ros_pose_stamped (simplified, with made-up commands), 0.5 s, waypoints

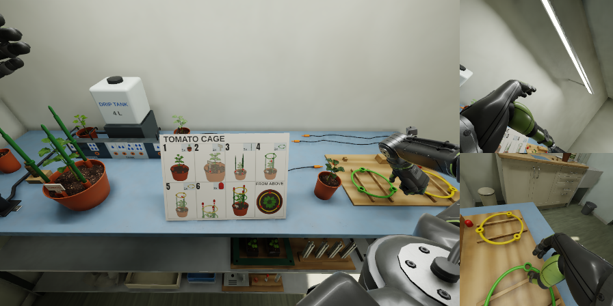R 174 -818 895, 20 -36 -91, -95 -28 -9, 36, tips 12 22 124, 21 72 126, 4 73 126, -10 40 67, -21 39 60. L 400 74 1380, -33 -94 7, -90 29 -34, 96, tips 15 12 123, 21 -106 124, 4 -106 125, -13 -107 122, -28 -104 102. Base. Head -30 40. Camera 95 -46 1425, 66 -38 -64, -50 -87 0
right_pose: {position: {x: 0.1736, y: -0.8175, z: 0.8947}, orientation: {x: 0.777, y: -0.593, z: 0.192, w: 0.086}}
right_gripper: {position: 0.0355}
right_thumb: {thumb_x: 0.0125, thumb_y: 0.0218, thumb_z: 0.1242}
right_index: {index_x: 0.0207, index_y: 0.0722, index_z: 0.1258}
right_middle: {middle_x: 0.0043, middle_y: 0.0726, middle_z: 0.1258}
right_ring: {ring_x: -0.0098, ring_y: 0.0402, ring_z: 0.0666}
right_little: {little_x: -0.0213, little_y: 0.0391, little_z: 0.0599}
left_pose: {position: {x: 0.3999, y: 0.0739, z: 1.3801}, orientation: {x: 0.294, y: -0.615, z: 0.520, w: 0.515}}
left_gripper: {position: 0.0960}
left_thumb: {thumb_x: 0.0150, thumb_y: 0.0120, thumb_z: 0.1231}
left_index: {index_x: 0.0211, index_y: -0.1056, index_z: 0.1242}
left_middle: {middle_x: 0.0040, middle_y: -0.1062, middle_z: 0.1253}
left_ring: {ring_x: -0.0126, ring_y: -0.1069, ring_z: 0.1215}
left_little: {little_x: -0.0281, little_y: -0.1044, little_z: 0.1022}
base: {forward: 0.0000, left: 0.0000, turn_left: 0.000}
head: {pan: -0.524, tilt: 0.696}

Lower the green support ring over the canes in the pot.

right_pose: {position: {x: 0.1749, y: -0.8177, z: 0.8880}, orientation: {x: 0.778, y: -0.593, z: 0.192, w: 0.086}}
right_gripper: {position: 0.0327}
right_thumb: {thumb_x: 0.0155, thumb_y: 0.0238, thumb_z: 0.1242}
right_index: {index_x: 0.0232, index_y: 0.0707, index_z: 0.1248}
right_middle: {middle_x: 0.0063, middle_y: 0.0706, middle_z: 0.1248}
right_ring: {ring_x: -0.0098, ring_y: 0.0402, ring_z: 0.0667}
right_little: {little_x: -0.0210, little_y: 0.0391, little_z: 0.0600}
left_pose: {position: {x: 0.3998, y: 0.0738, z: 1.3802}, orientation: {x: 0.294, y: -0.614, z: 0.520, w: 0.515}}
base: {forward: 0.0001, left: 0.0001, turn_left: 0.000}
